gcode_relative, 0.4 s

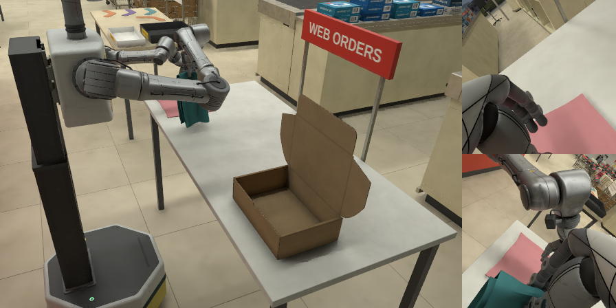R 515 202 1066, 0 0 -100, -3 100 0, 5, tips 15 32 135, 25 52 135, 7 54 137, -11 52 132. L 581 390 933, 0 0 -100, -100 -3 0, 34, tips 14 -25 134, 25 -76 136, 7 -76 135, -11 -76 132. Base. Camera -35 -1443 1696, 37 77 -52, 91 -41 3

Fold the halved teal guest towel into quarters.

T1 G91 G1 X0.9 Y-1.8 Z-1.2 A0.0 B0.0 C0.0 S0.2
T1 M100 (thumb) 0.2 1.4 0.4
T1 M100 (index) -0.2 -1.1 -0.3
T2 G91 G1 X0.0 Y0.0 Z0.0 A0.0 B0.0 C0.0 S34.2
